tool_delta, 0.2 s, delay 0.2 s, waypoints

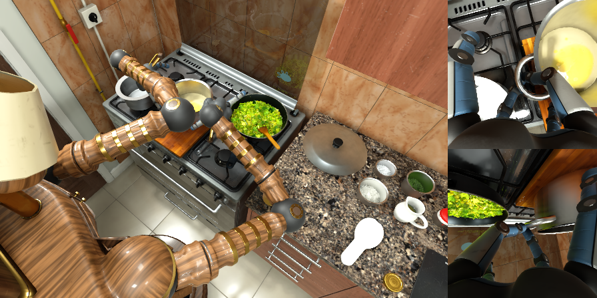R -36 916 808, 5 71 70, -55 -57 61, 0, tips 0 -2 175, 136 0 166, -4 17 181, -136 0 166. L -297 931 971, 41 85 34, 91 -36 -20, 0, tips 0 9 174, 115 0 177, -1 -4 176, -124 0 174. Camera 1946, -1 83 55, 100 1 0

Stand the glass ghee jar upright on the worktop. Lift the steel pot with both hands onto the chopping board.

R501499501503502499520t500480504i510500492m504504498r490500492 L500499501501501500518t500512505i528500482m501482503r482500487
